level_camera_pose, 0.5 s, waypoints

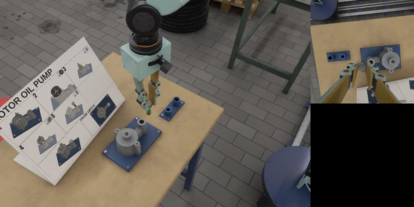R -21 707 588, 1 100 0, -76 1 -65, 24. Camera 862, 0 77 63, 100 0 0
R495677397501600500424501435024

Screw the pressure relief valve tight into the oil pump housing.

R489678391501600500440500420000
